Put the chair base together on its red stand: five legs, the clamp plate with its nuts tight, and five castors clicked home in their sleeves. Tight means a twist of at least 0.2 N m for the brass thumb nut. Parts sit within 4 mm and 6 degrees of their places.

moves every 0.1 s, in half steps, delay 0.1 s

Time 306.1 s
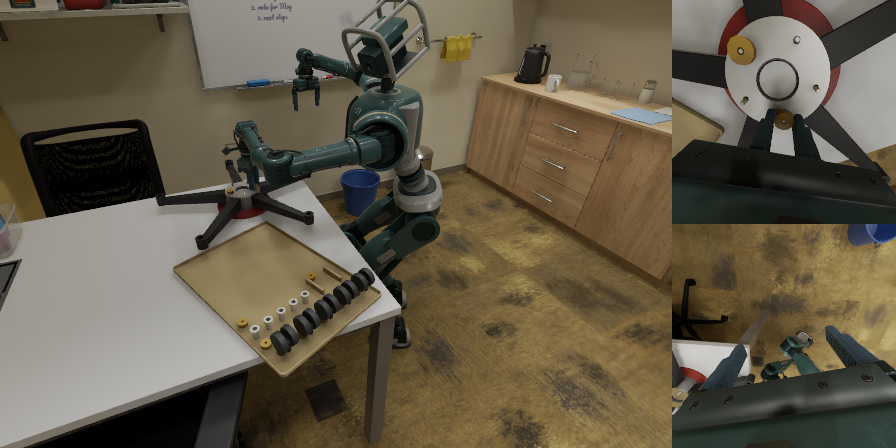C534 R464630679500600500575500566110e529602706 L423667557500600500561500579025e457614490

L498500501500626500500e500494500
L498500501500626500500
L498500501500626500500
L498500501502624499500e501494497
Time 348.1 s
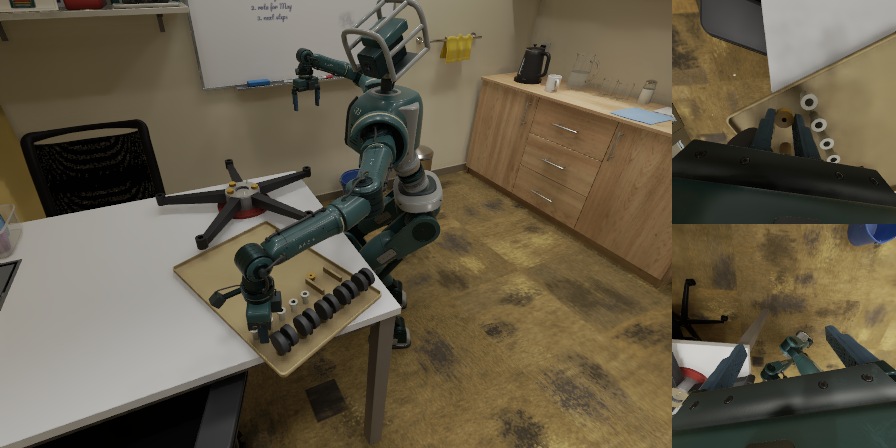C534 R464630679500600500575500566110e529602706 L456670393500600500490500599025e516609439

L494424523502492499500
L486442548502484499500
L475466583501474497500
L469484610502464499500
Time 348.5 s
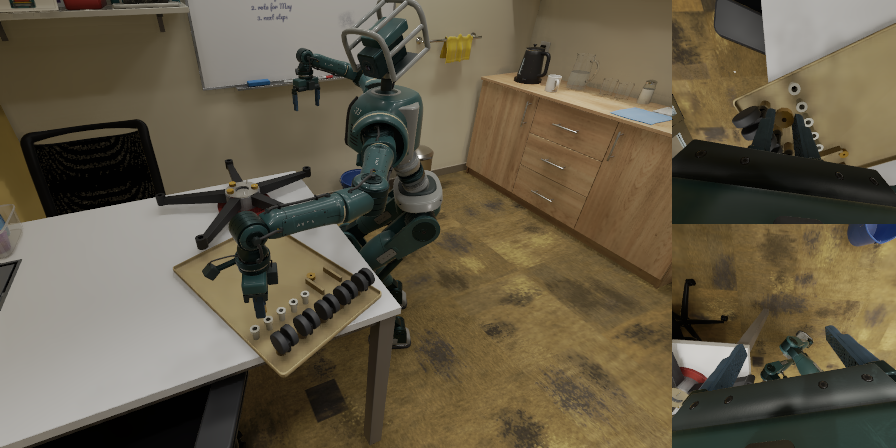C534 R464630679500600500575500566110e529602706 L454656400500600500482500598025e519608439

L465496628502458499500
L465502633502458499500
L462502635502458499500
L464502634502456499500
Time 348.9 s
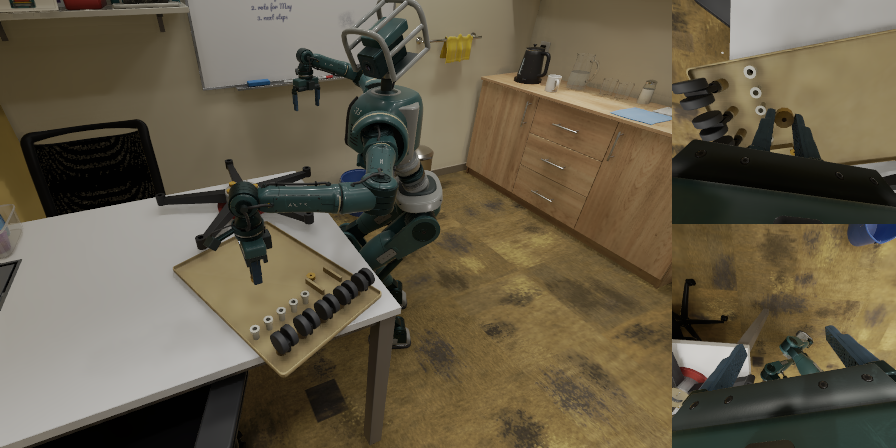C534 R464630679500600500575500566110e529602706 L447655426500600499454501589025e521608439

L462502635504456498500
L462502635504456498500
L462502635502456499500
Re499500498 L462500635500456500500e436502515
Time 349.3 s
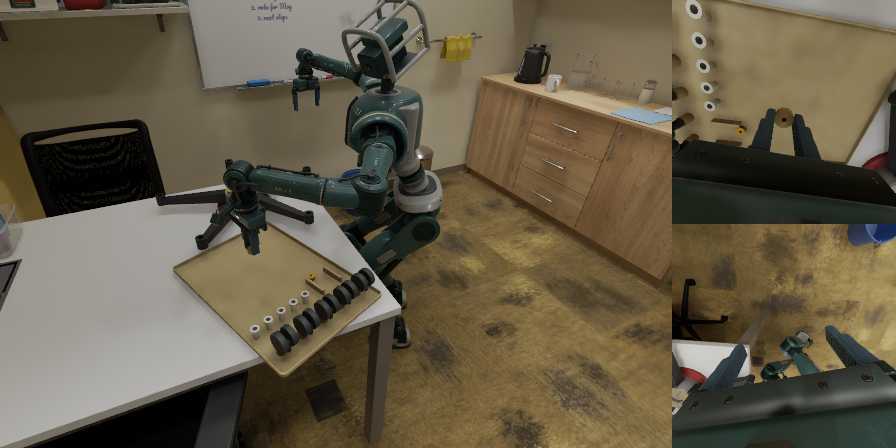C534 R464630679500600500575500566110e529602706 L440655454500600500429500570025e512609440

L463500632500458500500
L463498632502458499500
L464502631502456499500
L463500632500456500500
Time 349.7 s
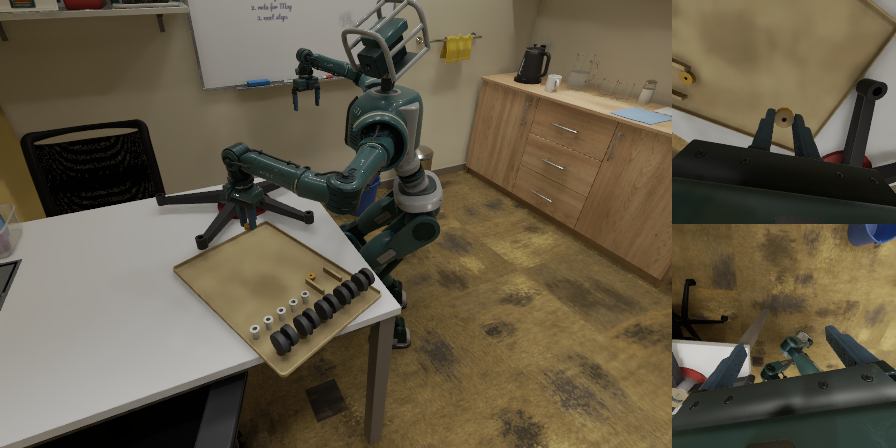C534 R464630679500600500575500566110e529602706 L432655482500600500411500545025e495610446

L463500632500456500500e408504557
L463500632500456500500e410500565
L463500632500456500500e415498571
L464500631501456502500
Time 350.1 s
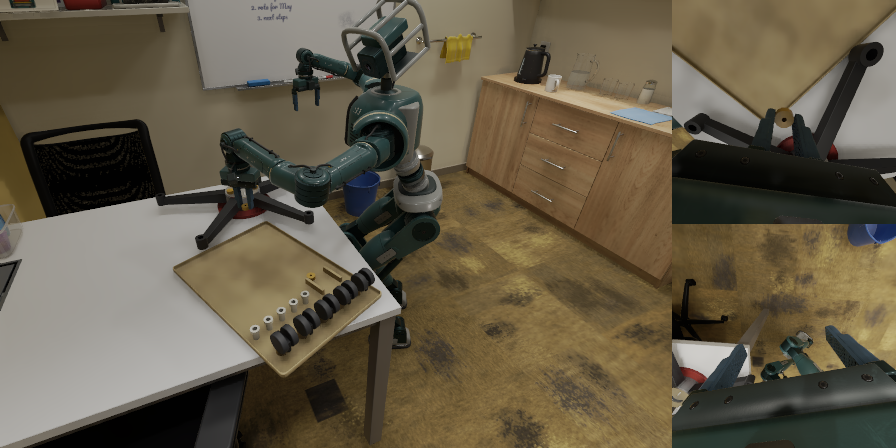C534 R464630679500600500575500566110e529602706 L425655509501600500401501515025e476611460

L463498632501456502500
L464502627500458500500
L469512610500464500500
L476524584501472502500
